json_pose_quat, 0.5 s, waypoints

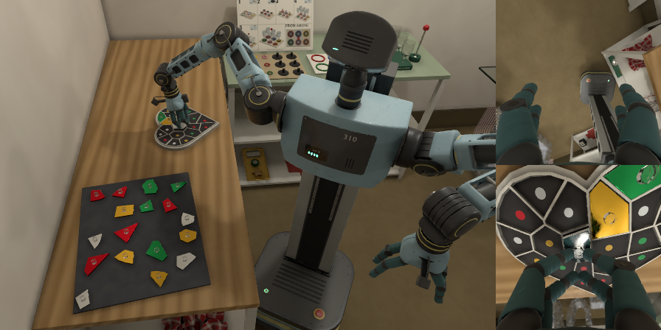R -91 -629 49, -9 20 -97, -91 -41 0, 10, tips 19 -13 131, 19 13 130, -19 8 128, -19 -7 128. L 405 245 286, 0 0 -100, 0 -100 0, 112, tips 19 66 131, 19 -66 131, -19 -66 131, -19 66 131. Base. Camera 919 79 995, -66 -27 -70, -41 91 4
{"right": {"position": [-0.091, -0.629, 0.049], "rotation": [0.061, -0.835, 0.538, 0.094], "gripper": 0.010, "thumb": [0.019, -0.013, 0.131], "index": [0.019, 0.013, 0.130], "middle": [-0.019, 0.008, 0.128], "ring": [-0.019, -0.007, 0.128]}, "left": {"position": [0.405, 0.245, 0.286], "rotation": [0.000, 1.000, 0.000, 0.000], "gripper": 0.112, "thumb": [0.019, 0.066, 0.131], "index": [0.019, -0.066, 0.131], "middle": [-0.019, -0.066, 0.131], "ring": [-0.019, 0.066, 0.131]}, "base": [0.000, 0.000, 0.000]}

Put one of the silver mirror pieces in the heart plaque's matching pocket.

{"right": {"position": [-0.090, -0.629, 0.039], "gripper": 0.000, "thumb": [0.019, -0.008, 0.129], "index": [0.019, 0.006, 0.127], "middle": [-0.019, 0.007, 0.128], "ring": [-0.019, -0.006, 0.128]}, "left": {"position": [0.405, 0.245, 0.285]}}
